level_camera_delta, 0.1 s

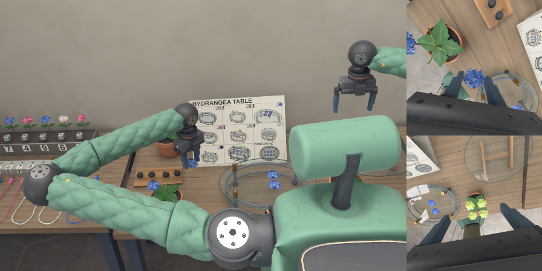R 478 786 1183, 0 100 0, 100 0 -1, 110. L -113 943 1121, 0 100 0, 73 0 69, 47. Camera 1168, -4 59 81, 100 7 0

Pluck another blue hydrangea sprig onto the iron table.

R500500500500500500500 L547515508500500500498
